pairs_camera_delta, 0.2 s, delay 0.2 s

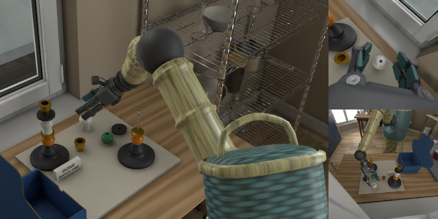R -279 -9 1768, -74 45 50, 17 -59 79, 67. Camera 1191, 7 -80 -60

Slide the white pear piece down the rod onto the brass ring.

position x=-14 y=+30 z=+27 rotation rx=-0.2 ry=-0.3 rz=+0.4
